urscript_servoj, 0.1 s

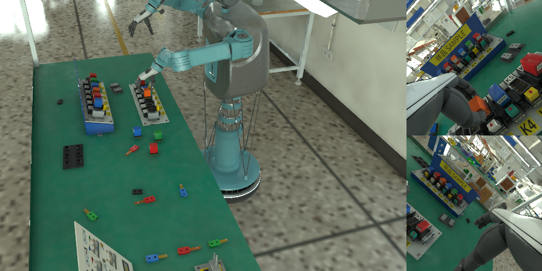R joints 62 74 -36 131 67 -87 49, 441 -320 1076, 0 0 -100, 100 0 0, 96, tips 15 -11 123, 21 104 124, 4 105 125. L joints 93 7 -110 99 44 -77 105, 483 -23 883, 0 0 -100, -100 -2 0, 30, tips 15 -24 124, 22 -69 125, 4 -70 125. Torso joints 307. Base. Camera 805 1888 1993, -26 -76 -59, -95 30 3
servoj([1.0856, 1.2897, -0.6269, 2.2795, 1.1731, -1.5265, 0.8474]) # right
rq_move(0) # right
set_thumb([0.015, -0.011, 0.123]) # right
set_index([0.021, 0.104, 0.124]) # right
set_middle([0.004, 0.105, 0.125]) # right
servoj([1.6233, 0.1288, -1.9169, 1.7253, 0.7763, -1.3496, 1.8392]) # left
rq_move(174) # left
set_thumb([0.015, -0.024, 0.124]) # left
set_index([0.022, -0.069, 0.125]) # left
set_middle([0.004, -0.070, 0.125]) # left
set_torso([0.307])
set_base([0.000, 0.000, 0.0000])

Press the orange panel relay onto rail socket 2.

set_thumb([0.015, -0.012, 0.123]) # right
set_middle([0.004, 0.106, 0.125]) # right
servoj([1.6054, 0.1254, -1.9264, 1.7105, 0.7579, -1.3395, 1.8420]) # left
rq_move(214) # left
set_thumb([0.017, -0.049, 0.117]) # left
set_index([0.021, -0.053, 0.120]) # left
set_middle([0.004, -0.062, 0.123]) # left
set_base([0.000, 0.000, -0.0002])
